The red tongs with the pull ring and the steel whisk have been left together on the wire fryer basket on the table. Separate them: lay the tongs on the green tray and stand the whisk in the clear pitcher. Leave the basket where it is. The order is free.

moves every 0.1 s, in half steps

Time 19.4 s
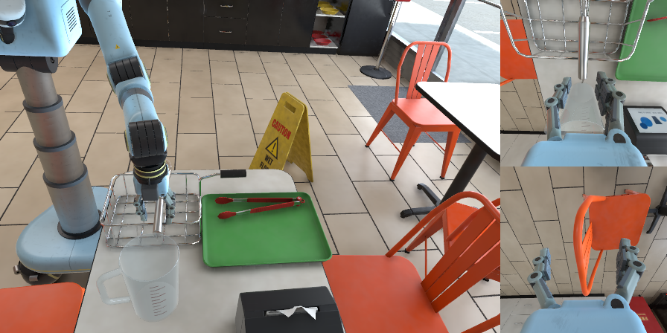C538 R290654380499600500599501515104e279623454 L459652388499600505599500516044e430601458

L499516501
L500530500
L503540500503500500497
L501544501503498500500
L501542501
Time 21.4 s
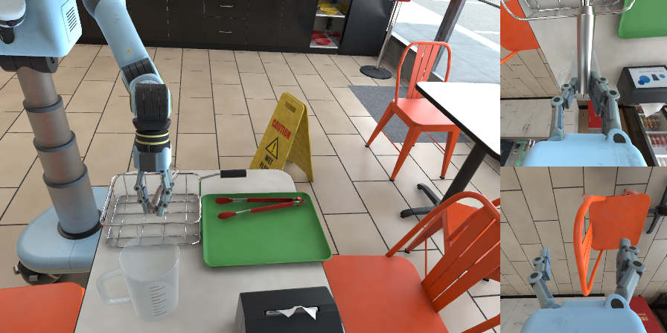C538 R290654380499600500599501515104e279623454 L461633377501594466600500505017e436605467

L497410451465510497500
L495414448465510497500
L494414445465508497500
L493414444465508497500
L490416444465508497500
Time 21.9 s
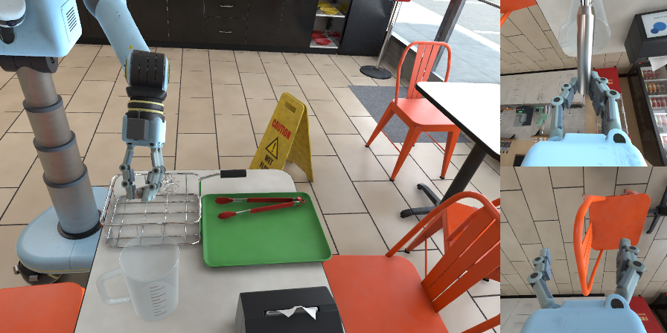C538 R290654380499600500599501515104e279623454 L459610362500579438600497497017e438602466

L490414444463508498500
L492414445463508498500
L492414445463508495500
L492414445463508495500
L492414445463508495500
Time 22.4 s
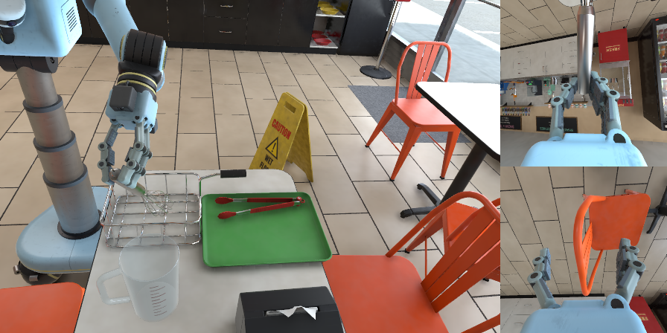C538 R290654380499600500599501515104e279623454 L457588348497554416599492491017e438597462

L490420446465508497500
L489442445466508498500
L490470446470506499500
L494490466
L497498489494500500500
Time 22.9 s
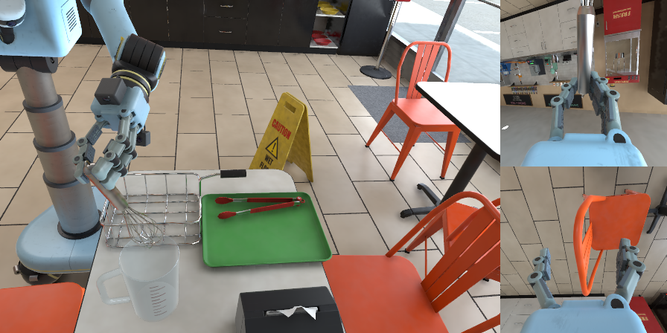C538 R291654380499600500599501515104e279623454 L455577336493534406599488488017e435594457

hold
hold
hold
hold
L497500500
